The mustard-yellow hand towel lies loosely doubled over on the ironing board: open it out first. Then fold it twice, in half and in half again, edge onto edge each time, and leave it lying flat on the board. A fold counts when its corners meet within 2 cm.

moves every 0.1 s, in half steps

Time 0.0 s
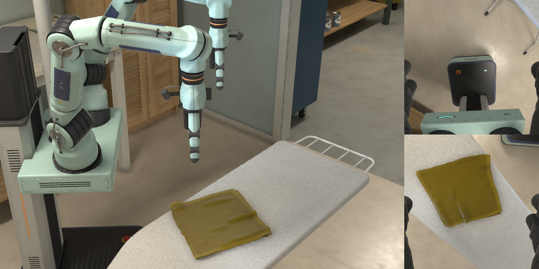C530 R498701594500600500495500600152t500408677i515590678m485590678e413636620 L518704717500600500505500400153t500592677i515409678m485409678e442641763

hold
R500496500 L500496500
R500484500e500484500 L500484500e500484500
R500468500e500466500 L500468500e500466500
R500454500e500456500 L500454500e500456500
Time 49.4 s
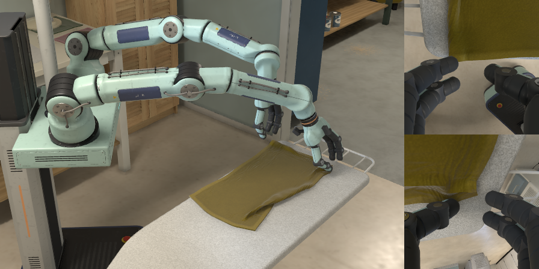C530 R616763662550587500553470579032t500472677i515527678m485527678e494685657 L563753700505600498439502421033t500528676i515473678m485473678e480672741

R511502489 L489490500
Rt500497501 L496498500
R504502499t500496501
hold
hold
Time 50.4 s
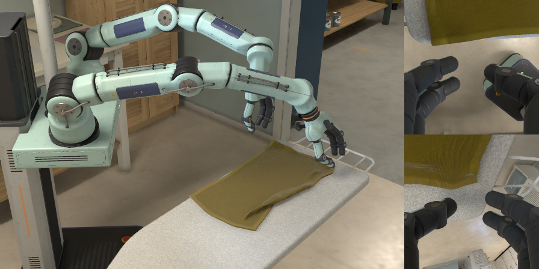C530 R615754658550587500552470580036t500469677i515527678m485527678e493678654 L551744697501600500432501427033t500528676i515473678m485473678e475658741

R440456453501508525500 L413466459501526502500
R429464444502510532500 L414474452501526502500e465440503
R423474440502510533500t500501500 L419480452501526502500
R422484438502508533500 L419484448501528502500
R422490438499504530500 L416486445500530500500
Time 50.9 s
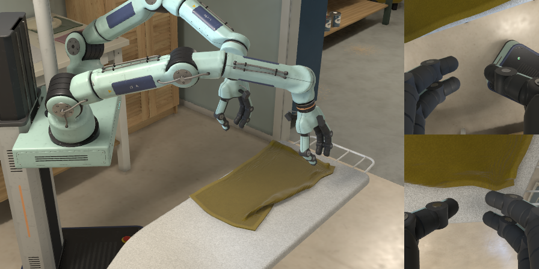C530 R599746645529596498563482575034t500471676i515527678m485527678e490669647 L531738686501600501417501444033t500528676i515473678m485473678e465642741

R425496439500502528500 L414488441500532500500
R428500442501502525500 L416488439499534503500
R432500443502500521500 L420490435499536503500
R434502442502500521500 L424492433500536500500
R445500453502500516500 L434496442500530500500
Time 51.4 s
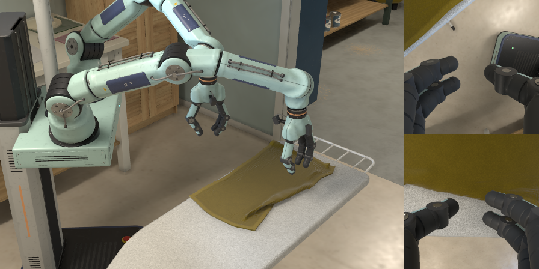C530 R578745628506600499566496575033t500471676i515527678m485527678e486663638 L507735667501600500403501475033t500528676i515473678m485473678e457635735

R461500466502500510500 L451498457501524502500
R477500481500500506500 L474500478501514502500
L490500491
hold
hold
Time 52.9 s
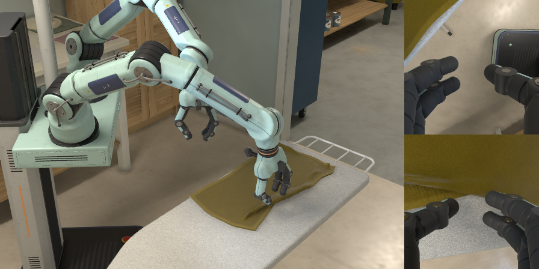C530 R558757604516597518565476572033t500471676i515527678m485527678e469652611 L500735661500600501401500486033t500528676i515473678m485473678e455635732

R497536497
R497526499
hold
R498504501
hold
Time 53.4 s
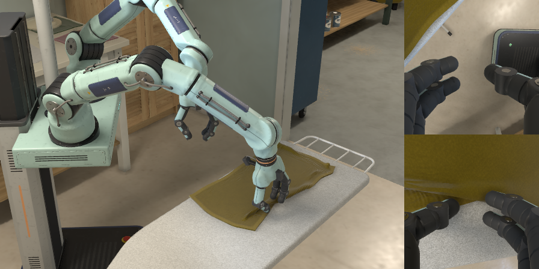C530 R558763604516597518565476572032t500472676i515527678m485527678e470654610 L500735661500600501401500486033t500528676i515473678m485473678e455635731

hold
R510502494t500498501
R522502485
R529500480
R528500478
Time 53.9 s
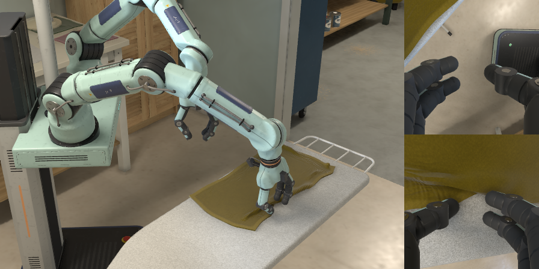C530 R561763602516597518565476572033t500472677i515527678m485527678e472659610 L500735661500600501401500486033t500528676i515473678m485473678e455635731

R526500479501498497500
R525500482
R516500487
hold
hold
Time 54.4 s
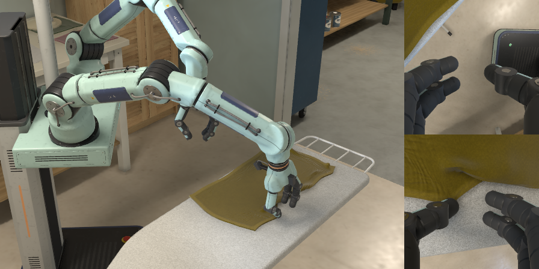C530 R566763598516597519565475572033t500471677i515527678m485527678e475665610 L500735661500600501401500486033t500528676i515473678m485473678e455635731

hold
R499488496500518504500t500497500i500502500m500502500 L500500496498516501500t500502500i500498500m500498500
R493474494500540511500t500495500i500503500m500503500 L500502489498532501500t500503501i500497500
R487462494501560514500t500496500 L497504482500548500500
R482458492503576518500t500499500 L495506476500562500500t500501500e516522492
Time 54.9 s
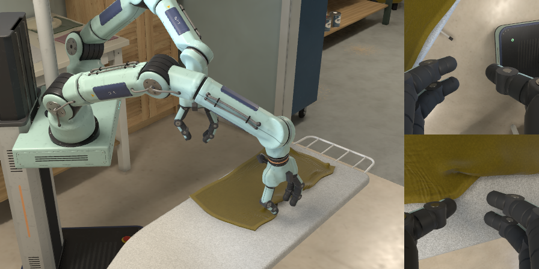C530 R564758597515598515583480552039t500468677i515529678m485529678e475661613 L500735659500600500400500508037t500531677i515471678m485471678e456637731

R479460489501584519500t500501500 L493508472500568500500
R479468489497584520500 L496508474500566500500
R477472490497584519500 L495508472498566501500
R478472487494586517500 L493508471498566501500
R476476488493588516500 L493508471500566500500
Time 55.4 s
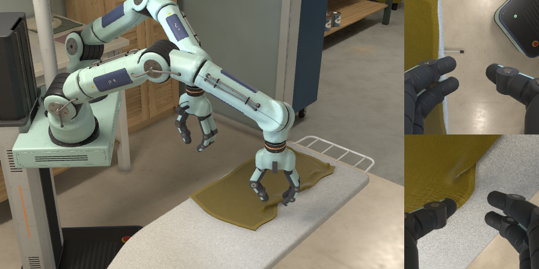C530 R559750594507600506599494485039t500468677i515530678m485530678e475653621 L498737652500600500420500560038t500531677i515470678m485471678e459643727

R477480490494588513500 L495508470500566500500
R476486488495588510500 L496510467500568500500
R475492486497590508500 L499510464500570500500
R475496486497592503500 L501514459499570498500
R475498486498592501500 L502516456497570499500
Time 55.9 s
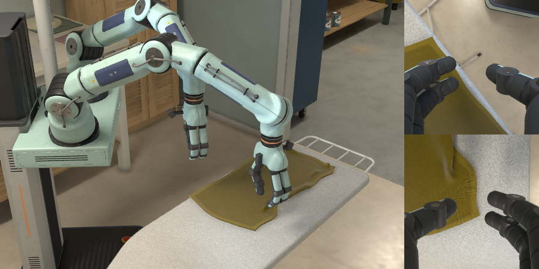C530 R552746590500600500548500412039t500468677i515530678m485530678e476649628 L497740642500600500477500597038t500531677i515470678m485471678e460651720

R478500487500592500500 L506516455497572499500
R478502487500594500500 L509518451499572498500
R478506487500592500500 L510522449499572496500e496558457
R478506487500588500500 L509522447497570497500e496564458
R479506489500582500500 L511520453497564497500
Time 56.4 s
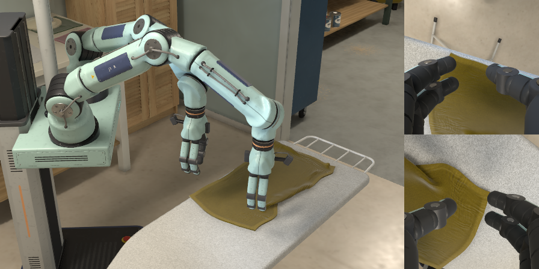C530 R546747586500600500466500406039t500468677i515530678m485530678e476647631 L499745629501600499542501591038t500531676i515470678m485471678e459666708

R484508491500568500500 L510518460499554496500
R489508494500550500500 L506514467499540496500
R492504497501528502500 L504508483499520498500
L502502495499506498500
R500500500
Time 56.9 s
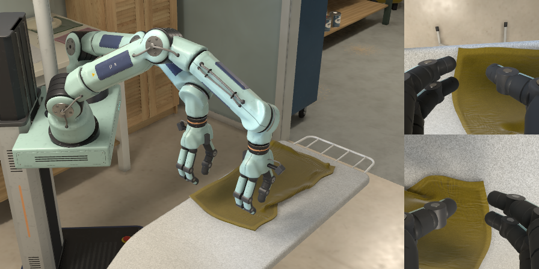C530 R543748585499600501432500426039t500468677i515530678m485530678e476647633 L501749622502600498567500574038t500531677i515470678m485471678e456675701

hold
R500502500t500501500 L500502500i500501500
R498510501499496498500t500504499i500497499m500498499 L501510497500502500500t500497499i500503499m500502500
R496520501499494498500t500501500i500498500m500499500 L502520495500504500500t500499500i500501500m500501500
R496530500499492498500t500504499i500497500m500497500 L501532491499506498500
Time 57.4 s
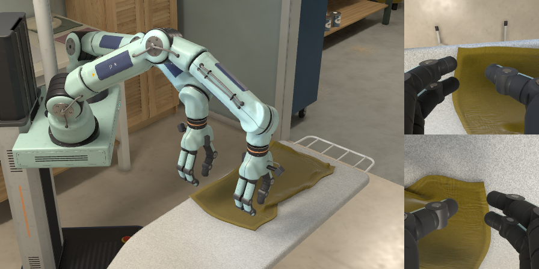C530 R543751585500600500434500425036t500471676i515528678m485529677e476647633 L501750621502600498568500573035t500529676i515472678m485472678e455677700

R497540499499492498500t500499500i500500501m500500501 L501540491499506498500
R498546501 L502544495
R498544501i500501500 L501542497500502500500
R498536501 L500538500
R501530502 L500530500
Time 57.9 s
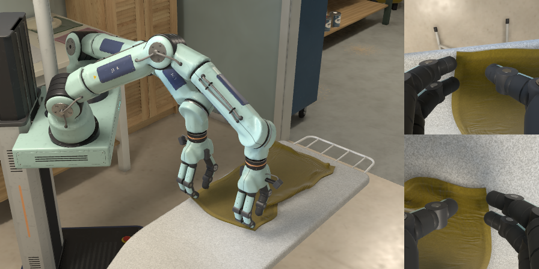C530 R542761585501600500437501422036t500470676i515528678m485529678e478651632 L502761620503600498570500571036t500530676i515471678m485472678e456683698

R501522502 L500524500
R500516500 L500516500502500499500
L500508500
R500506500
hold
Lm500499501
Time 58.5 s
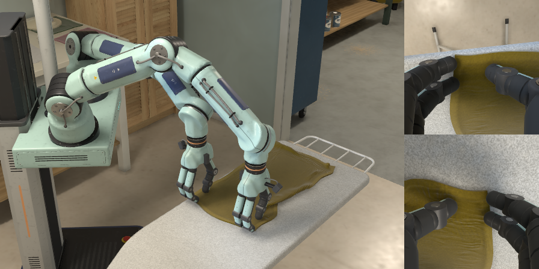C530 R542765585501600500437500422036t500469676i515528678m485528678e479653632 L502765620503600498570499571036t500530676i515471678m485472678e455685698

Rt500502500i500498500m500498500 Lt500499501i500502500m500501501
Rt500504500i500495500m500495500 Lt500496501i500505500m500504501
Lt500495500i500505500
Rt500505500i500495500 L500506500t500494500i500505500m500505500
Rt500505500i500495500m500501500 L500506500t500493499i500505500m500506499
Rt500505500i500495500m500501500 Li500505500m500506500
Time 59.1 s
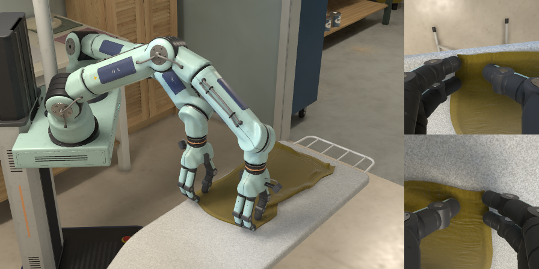C530 R542765585501600500437500422028t500474677i515522678m485527678e479653632 L502764620503600498570499571027t500526677i515478678m485476678e455685698

Rt500505500i500495500 Lt500499500i500506500m500506500
Rt500505500i500495500 Li500506500m500506500
Rt500506500i500495500 Lt500500499i500506499m500507499
Rt500506500i500495500 Li500506499m500507499
Rt500501500i500494500 Li500506500m500506500
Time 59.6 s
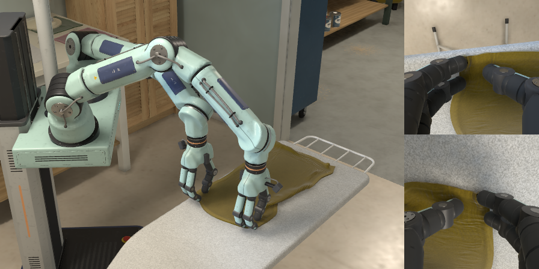C530 R542765585501600500437501422022t500478677i515516678m485528678e479653632 L502764620503600498570499571021t500526677i515485678m485481678e455685698

Ri500494500 Lm500506500
Rt500499499i500494500 L500506500i500505500m500506500
Ri500494499 Lt500499500i500506500m500506500
R500504500i500494499 L501508502i500506500m500503500
R500506500i500494499 Li500506500m500501499
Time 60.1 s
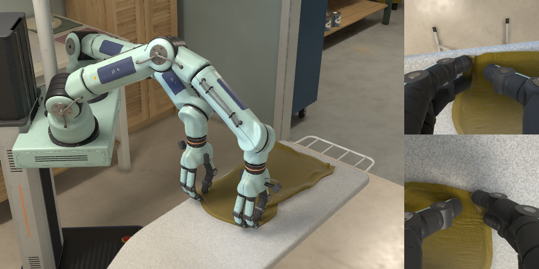C530 R542765585501600500437501422019t500476677i515509678m485527678e479653632 L501764620503600498571499571016t500527677i515492679m485486679e455685698

Ri500494500 L501506502501500502500i500501499m500503499
Ri500499500 Lt500487496i500509496m500511496
Rt500513496i500492496m500491498 Lt500476491i500517491m500519492
Rt500524490i500484491m500482494 Lt500470486i500521488m500523489
Rt500529486i500479488m500477492 L500504500t500477489i500518491m500518492
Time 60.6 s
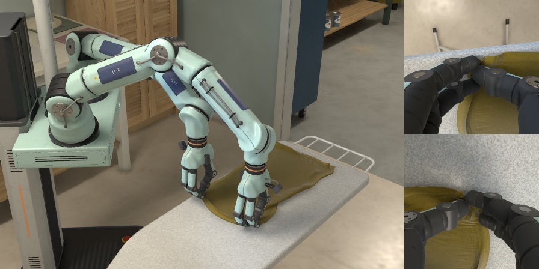C530 R542765585501600500437501422000t500488673i515501676m485517675e479653632 L502765620502600498570499571000t500511671i515502674m485503672e455686697

Rt500523489i500482491m500481494 L500504500
Ri500482491 Lt500484493
R500504500 L500506500i500515492m500511495
R500506500t500516492i500481490m500494498 Lt500483492
Li500516492
Rt500517492m500494498 Lt500482491m500512494
Rm500493498
R500508500t500517491m500493497
Rt500517491 Lm500512494
R498506501m500493497
hold
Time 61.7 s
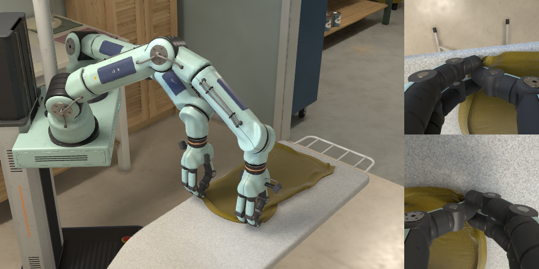C530 R542765585501600500437501422000t500495672i515501677m485506673e479653632 L502765620502600498570500571000t500511672i515504675m485504673e455686697

Rt500518490 L500506500
hold
Rm500492496
R499504498 L500504500
R499496498501500502500i500480489 L500496500
R497486499 L500486500498500501500
R500478500499500503500 L500478500
R501476502 L501476502497500499500t500482491i500515491m500513493
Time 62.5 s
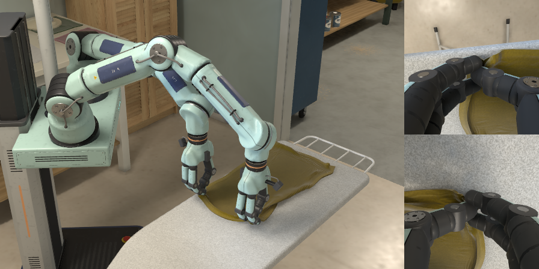C530 R542762585500600500437500422000t500496671i515500677m485505673e479652632 L502762620502600497570500571000t500510672i515504675m485503674e456684698

R500484500
R499494498 L500496500
hold
Lt500481490
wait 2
Lt500482490i500514491m500512493
Lt500491496i500503496m500502498
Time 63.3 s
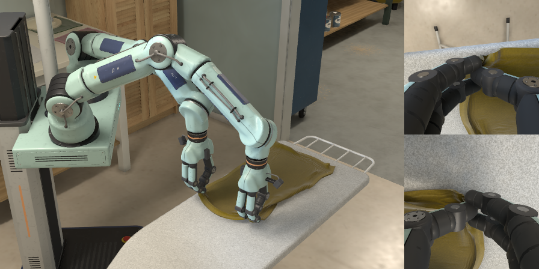C530 R542761585500600500437500422000t500496671i515500677m485505673e479651632 L502761620503600497571500571000t500510673i515504675m485503674e456682699

Lt500506501i500485501m500484502
Lt500515504i500481502m500479503
Lt500517504i500475503m500481503
Lm500483503
Lt500505501
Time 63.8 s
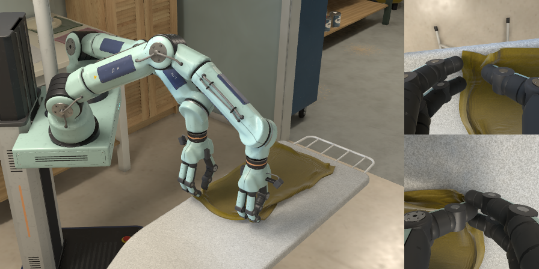C530 R542761585500600500437500422000t500496671i515500677m485505673e479651632 L502761620503600497570500571024t500525676i515478678m485480677e456682699

hold
hold
hold
L503504507501500502500t500502500i500497500m500497500
L507510512t500506500i500494500m500494500
L507516508503500501500i500494500m500494500
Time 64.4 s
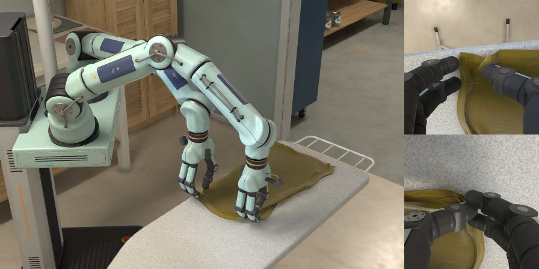C530 R542761585500600500437500422000t500496671i515500677m485505673e479651632 L502761621502600497570501571030t500527676i515475678m485475678e457682700

L503520501
L497518499
L500512500
L501506502
hold
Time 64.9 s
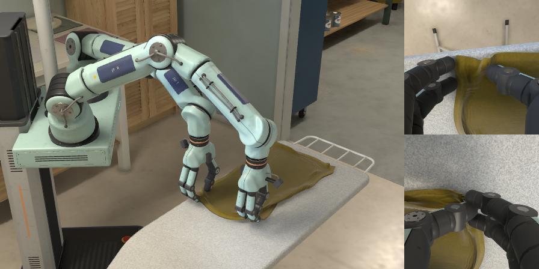C530 R542760585500600500437500422000t500496671i515500677m485505673e479651632 L503765621502600498570500571039t500531676i515470678m485470678e456685698

Lt500501501
hold
Lt500500501i500501500m500501500
Lt500496500i500505500m500505500
hold
Lt500495500i500505500m500505500
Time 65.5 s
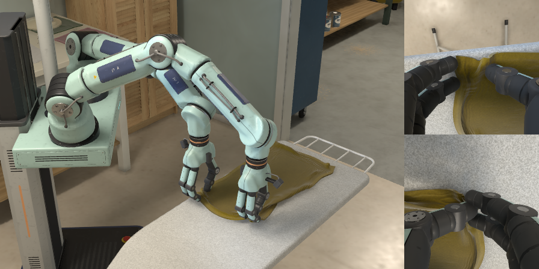C530 R542761585500600500437500422000t500496671i515500677m485505673e479651632 L503765622502600499570499571035t500530676i515473678m485473678e456685698

Li500505500m500505500
L497504499t500501500i500505500m500505500
Lt500501500i500505500m500505500
Li500505500m500505500
Li500505500m500505500
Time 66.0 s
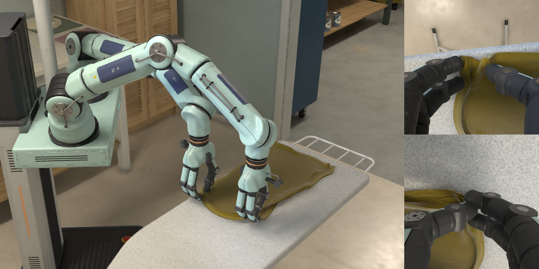C530 R542761585500600500437500422000t500496671i515500677m485505673e479651632 L503765622502600499570499571028t500530677i515480678m485480678e456685698

Li500505500m500505500
Li500505500m500505500
Li500505500m500505500
Li500505500m500505500
Li500505500m500506500
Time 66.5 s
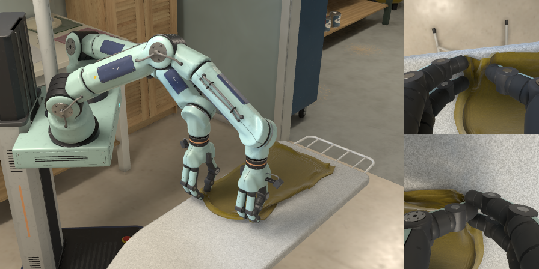C530 R542761585500600500437500422000t500496671i515500677m485505673e479651632 L503765621502600499570500571022t500530677i515486678m485486678e456685698

Li500505500m500506500
L500506500i500505500m500506500
Li500505500m500506500
Li500505500m500507499
Li500506500
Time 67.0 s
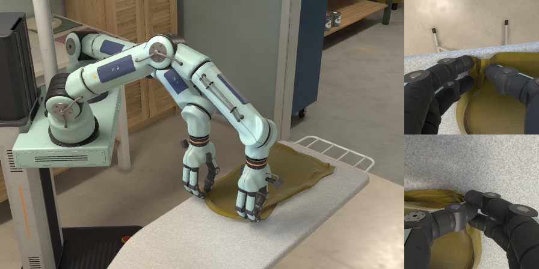C530 R542761585500600500437500422000t500496671i515500677m485505673e479651632 L503765621502600499570500571014t500530677i515494678m485494679e456685698

Lt500489497i500508496m500509496
L498504501t500477492i500515492m500516492
Lt500468487i500520488m500521488
L497504499m500518490
Li500516492
L497504499
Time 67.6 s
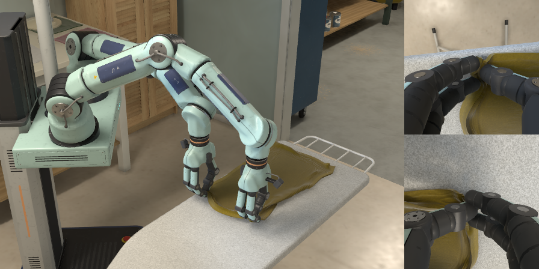C530 R542761585500600500437500422000t500496671i515500677m485505673e479651632 L503765622502600498570500571000t500522675i515502675m485501675e456685699

hold
hold
L497492497498498501500m500518491
L493484492498496501500
L490478491498494501500t500475489i500516491
L491478493498494501500
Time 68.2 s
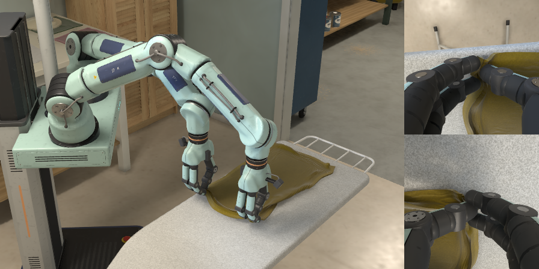C530 R542761585500600500437500422000t500496671i515500677m485505673e479651632 L502762620502600498569500573000t500522675i515502675m485502676e456683698

L494484496498496501500
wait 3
Lt500474489
hold
Lm500518490
hold
Lt500474488i500517491
hold
Le509510505
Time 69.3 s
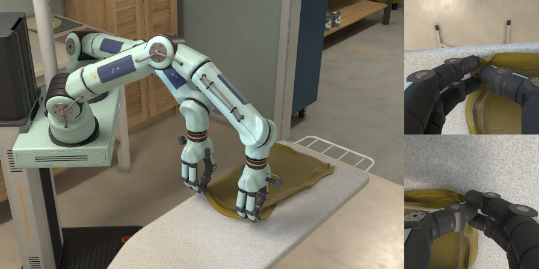C530 R542761585500600500437500422000t500496671i515500677m485505673e479651632 L501760620502600497567501574000t500522675i515502676m485502676e456682699

hold
Le509510505
hold
R497496499 L498496501e506504504
R494484496500502500500 L494484496e502498506
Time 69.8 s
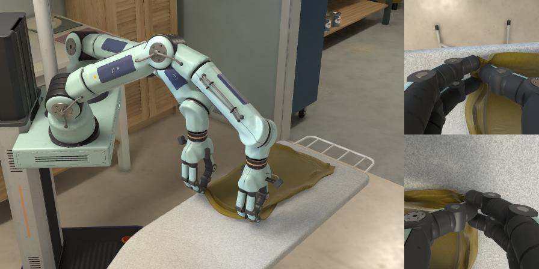C530 R542761585500600500437500422000t500496671i515500677m485505673e479651632 L501760620502600497567501574000t500522675i515502676m485502676e458684700

R487470490500506500500 L488472492497500499500e501482504
R480456482502508499500 L481458484497498497500e493470503
R473448476502506499500 L472448479497498497500
R470444469500504500500 L466444473495500498500
R469448469t500516491 L463448467495500498500
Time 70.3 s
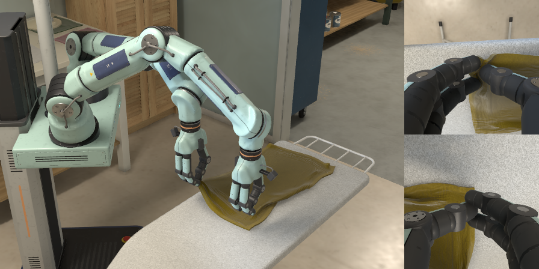C530 R537749579500600500433500426000t500497671i515500677m485505673e473644630 L496749615504600494567502574000t500522675i515502676m485502676e456677700

R468454468 L462454463495500498500
R475470475 L467468472495500498500
Ri500484490 L482484488
R498498501
hold
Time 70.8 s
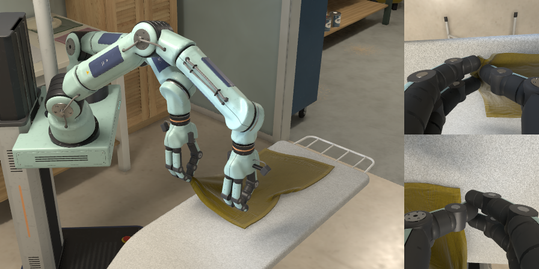C530 R532742574500600500433500426000t500497671i515501676m485505673e469640628 L491743610506599491567503574000t500522675i515502676m485502676e453673699

Rt500511493i500488492m500496498
Rt500505496i500492495m500501500 L498500501
Rt500499499i500496498m500505502
Rt500494502i500501500m500509504 L500498500
Rt500489504i500505502m500512505
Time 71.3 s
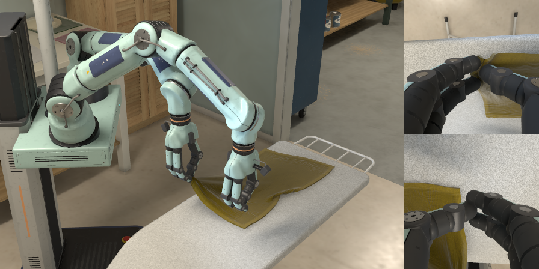C530 R532742574500600500433500426000t500495671i515502676m485509674e470640628 L491743610506599491567503574000t500522675i515502676m485502676e453673699

hold
Ri500505502
Rt500502499i500498499m500498499
Rt500497502i500502501m500498501
Rt500499502m500497501
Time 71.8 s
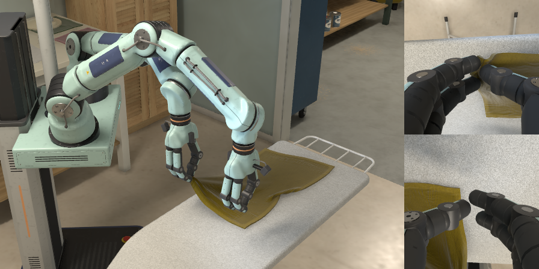C530 R532742574500600500433500426001t500488674i515505677m485516677e470640628 L491743610506599491567503574000t500522675i515502676m485502676e453673699

Rm500497501
Rt500502501i500501500m500495500
Rt500503500m500494500
Rt500504500m500495500
Rt500504500i500499500m500495500
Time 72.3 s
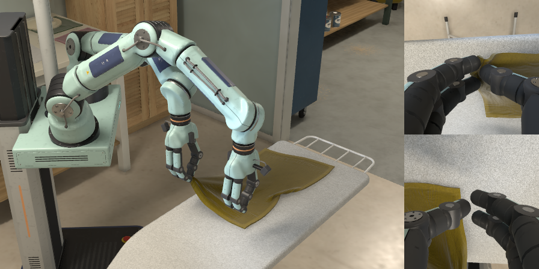C530 R532742574500600500433500426000t500488676i515508678m485510679e470640628 L491743610506599491567503574000t500522675i515502676m485502676e453673699

Rt500504498i500496498m500496498
Rt500514493i500487494m500488494
Rt500523487i500480490m500481490
Ri500483491
Rt500503496i500501498m500501498
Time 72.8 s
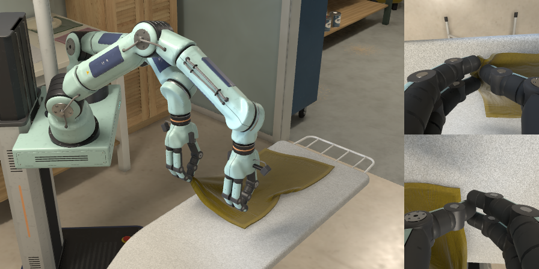C530 R532742574500600500433500426000t500495674i515503676m485503676e470640628 L491743610506599491567503574000t500522675i515502676m485502676e453673699

Rt500479502i500517501m500523502
Rt500470503i500525502m500532503
Rt500471504i500531503m500528503
Rt500483501m500516501
Ri500512500
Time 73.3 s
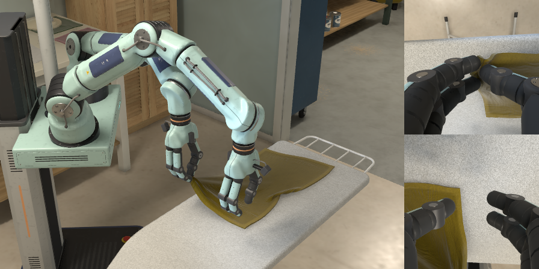C530 R532742574500600500433500426046t500465677i515533678m485534678e470640628 L491743610506599491567503574000t500522675i515502676m485502676e453673699

Ri500504500
hold
hold
Ri500499500
Re490496487
Re484492476
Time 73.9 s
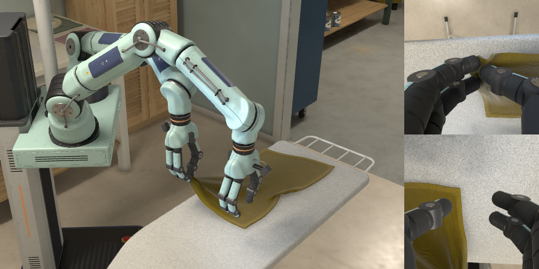C530 R532742575500600500433500426051t500462676i515536678m485536678e469640627 L491743610505599491567503574000t500522675i515502676m485502676e453673699

Re481492473
Re483494474
Re483496474
Re484498476
Re484498476
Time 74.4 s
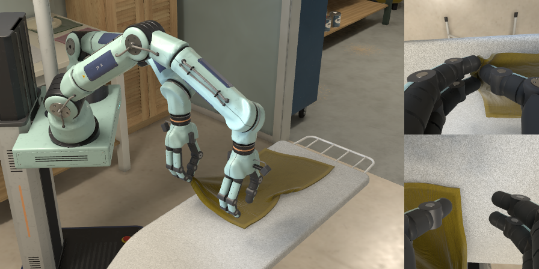C530 R532742574500600500433500426051t500462676i515536678m485536678e464638621 L491743610506599491567503574000t500522675i515502676m485502676e453673699

Re484498476
Re484500476
Re484502476
Re484500476
Re486502475
